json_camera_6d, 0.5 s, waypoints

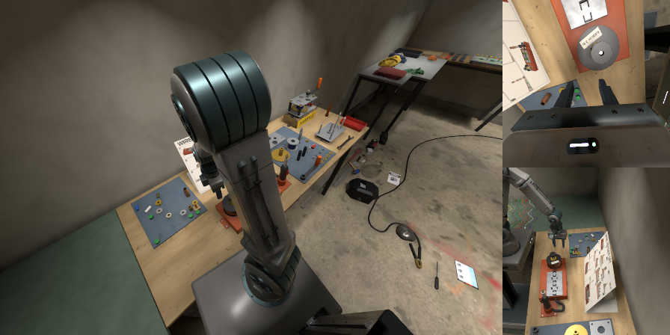R -144 99 702, 1 68 74, 49 64 -59, 47. Base. Camera 765, 0 -68 -73
{"arm": {"position": [-0.144, 0.099, 0.702], "rotation": [0.871, -0.365, 0.329, 0.491, 0.638, -0.593], "gripper": 0.047}, "base": [0.000, 0.000, 0.000]}

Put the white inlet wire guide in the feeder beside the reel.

{"arm": {"position": [-0.221, 0.104, 0.712], "rotation": [0.566, -0.608, 0.557, 0.824, 0.415, -0.385], "gripper": 0.047}, "base": [0.000, 0.000, 0.000]}
